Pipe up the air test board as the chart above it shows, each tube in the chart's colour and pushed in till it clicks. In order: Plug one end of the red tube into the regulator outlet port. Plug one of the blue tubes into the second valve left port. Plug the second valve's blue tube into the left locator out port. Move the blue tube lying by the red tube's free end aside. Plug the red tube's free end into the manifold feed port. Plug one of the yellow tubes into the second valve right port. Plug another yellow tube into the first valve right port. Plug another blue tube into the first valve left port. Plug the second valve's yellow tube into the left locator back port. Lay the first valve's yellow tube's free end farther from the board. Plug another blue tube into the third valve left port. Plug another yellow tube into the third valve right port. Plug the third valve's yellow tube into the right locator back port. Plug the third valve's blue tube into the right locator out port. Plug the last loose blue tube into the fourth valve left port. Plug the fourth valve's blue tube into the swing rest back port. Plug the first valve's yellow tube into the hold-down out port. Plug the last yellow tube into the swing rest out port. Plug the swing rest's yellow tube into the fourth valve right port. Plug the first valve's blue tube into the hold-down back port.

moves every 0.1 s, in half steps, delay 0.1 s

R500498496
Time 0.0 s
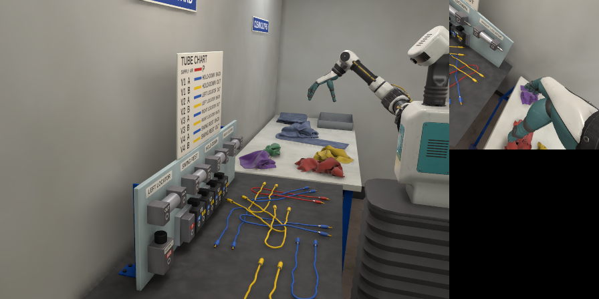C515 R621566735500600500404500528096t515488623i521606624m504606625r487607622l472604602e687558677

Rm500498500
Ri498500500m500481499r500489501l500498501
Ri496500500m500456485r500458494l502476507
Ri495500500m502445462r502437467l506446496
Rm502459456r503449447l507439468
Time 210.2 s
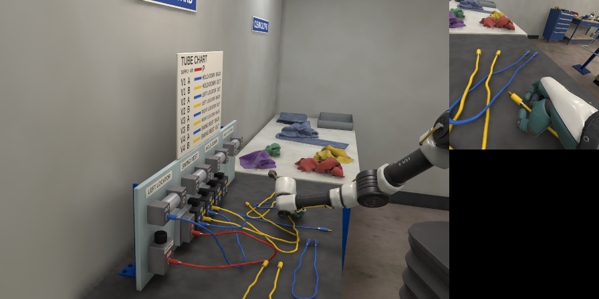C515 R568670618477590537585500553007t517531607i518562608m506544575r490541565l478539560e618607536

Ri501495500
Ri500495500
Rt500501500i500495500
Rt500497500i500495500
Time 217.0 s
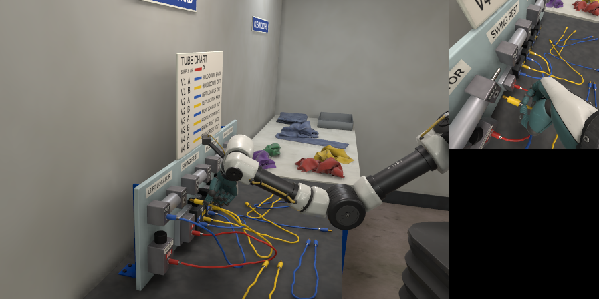C515 R489621522450585481523534591000t517537607i519553609m507545563r490543556l478542551e581603491

R483492503
R491496500
R494496499
R493494501500500500500
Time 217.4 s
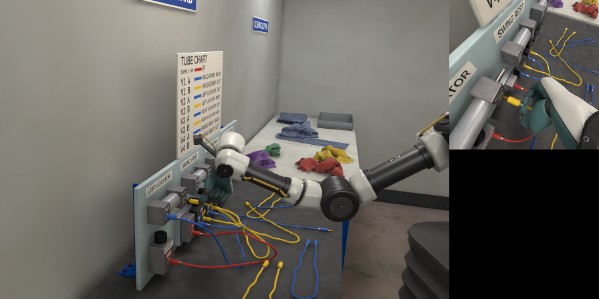C515 R486621523453586480524534591000t517537607i519553609m507545563r490543556l478542551e577598491

R493494501
R493496501
R496496500
hold
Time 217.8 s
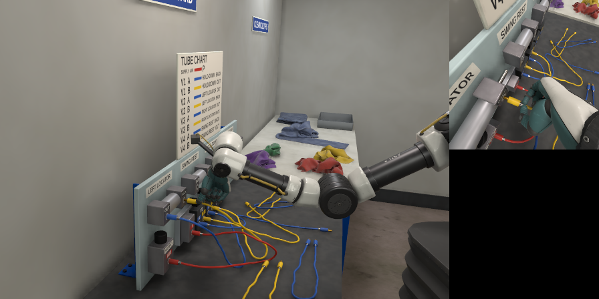C515 R485621523453586480524534591000t517537607i519553609m507545563r490543556l478542551e576596491

R498494499
hold
R498496499
hold
hold
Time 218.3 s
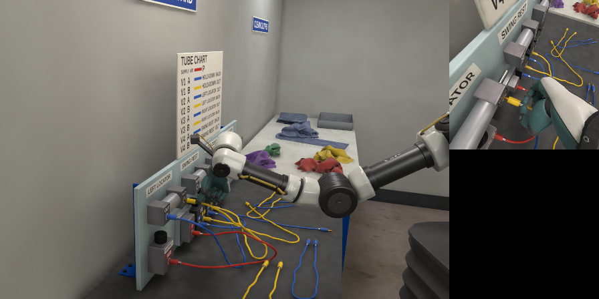C515 R484621523453586480524534591000t517537607i519553609m507545563r490543556l478542551e576596491

hold
R494492499
R487490501
R479488503
R476490504
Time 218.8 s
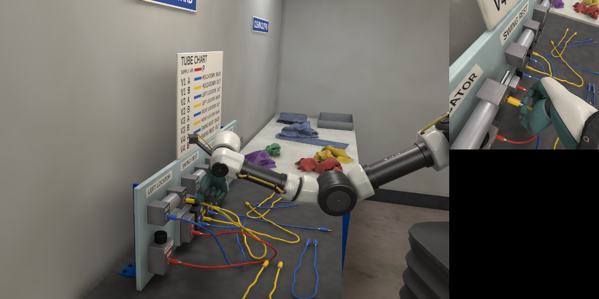C515 R483621523454586480525534591000t517538607i519553609m507545563r490543556l478542551e574594490

R474492504
R477496503
R479496502
R479498503
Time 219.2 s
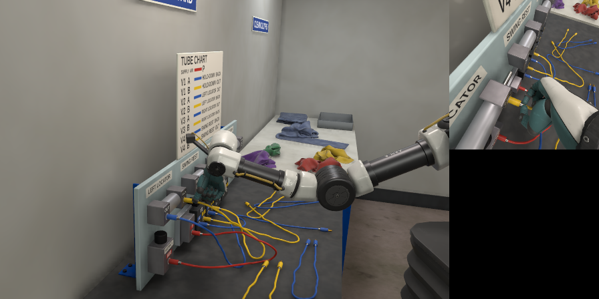C515 R482620524453586480525534591000t517538607i519553609m507545563r490543556l478542551e573591490

R479500503
R480500504
R488498503
R498496499
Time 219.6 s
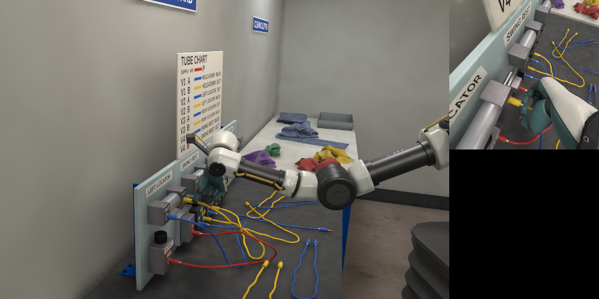C515 R482621524453586480524534591000t516537607i519553609m507545563r490543556l478542551e573591490

R506494496
R513494495
R513494495
hold
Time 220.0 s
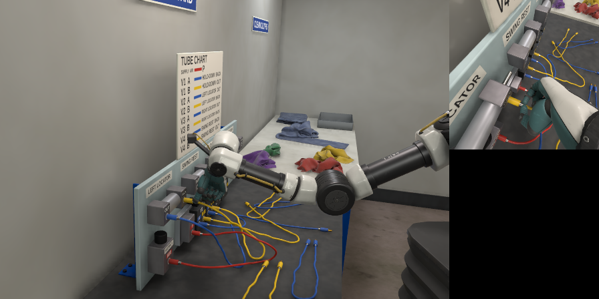C515 R482621524453586480524534591000t517538607i519552609m507545563r490543556l478542551e575594491

hold
Rt505526480
hold
hold
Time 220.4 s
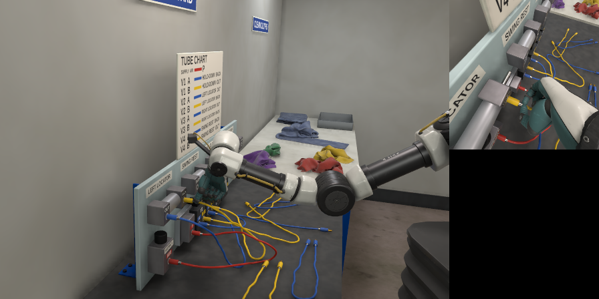C515 R483621523453586480524534591000t517538607i519552609m507545563r490543556l478542551e575595491

R506494496t504524483i505479482m500500501r500500501l500500501
R505494498t502512491i502491491m500500502r500499504
R503494497t501497498i499507498m500500506r500498508l500499504
Rt500491500i498512499m500500508r500499506l501498505
Rt500490502i497512500
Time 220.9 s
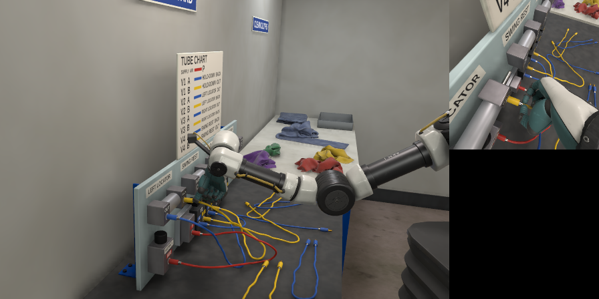C515 R483620523453586480524534591001t518535605i519558607m507545568r490541563l478540555e575594491

R503494499t500493501r500500502
Rt500498500i500502501m499500502r500500502l500500502
R503492499i500499500m500499503
R508486497r500500501l500500502
